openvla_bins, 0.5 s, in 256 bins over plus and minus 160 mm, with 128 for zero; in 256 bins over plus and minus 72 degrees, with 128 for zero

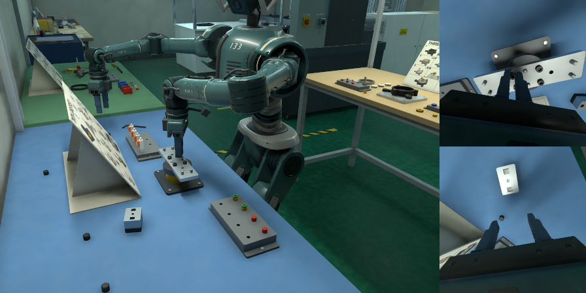R -480 -159 1420, -1 91 41, 9 -41 91, 58. L -128 18 1093, -1 91 42, -5 42 -91, 12. Base. Camera 556, 1 -91 -42

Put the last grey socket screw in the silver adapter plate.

128 128 128 128 128 128 136 128 128 128 128 176 150 0 128 128 128
